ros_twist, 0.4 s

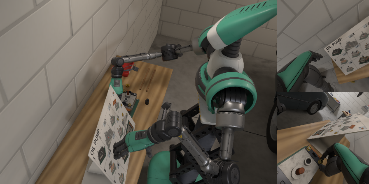R 491 -47 85, -1 -1 -100, -12 99 -1, 4, tips 11 33 123, 16 60 124, 7 44 68, -10 40 60, -21 40 54. L 373 465 342, 0 0 -100, -100 0 0, 96, tips 15 12 123, 21 -106 124, 4 -106 125, -13 -107 122, -28 -104 102. Base. Camera 390 1023 1132, 0 -74 -67, -99 -9 11

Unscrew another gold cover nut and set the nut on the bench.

right_twist: {linear: {x: 0.001, y: -0.005, z: 0.000}, angular: {x: -0.01, y: 0.01, z: -2.06}}
right_gripper: {position: 0.003}
right_thumb: {thumb_x: 0.000, thumb_y: 0.000, thumb_z: 0.000}
right_index: {index_x: 0.000, index_y: 0.000, index_z: 0.000}
right_middle: {middle_x: 0.000, middle_y: 0.000, middle_z: 0.000}
right_ring: {ring_x: 0.000, ring_y: 0.000, ring_z: 0.000}
right_little: {little_x: 0.000, little_y: 0.000, little_z: 0.000}
left_twist: {linear: {x: 0.000, y: 0.000, z: 0.000}, angular: {x: 0.00, y: 0.00, z: 0.00}}
left_gripper: {position: 0.096}
left_thumb: {thumb_x: 0.000, thumb_y: 0.000, thumb_z: 0.000}
left_index: {index_x: 0.000, index_y: 0.000, index_z: 0.000}
left_middle: {middle_x: 0.000, middle_y: 0.000, middle_z: 0.000}
left_ring: {ring_x: 0.000, ring_y: 0.000, ring_z: 0.000}
left_little: {little_x: 0.000, little_y: 0.000, little_z: 0.000}
cmd_vel: {linear: {x: 0.000, y: 0.000}, angular: {z: 0.000}}
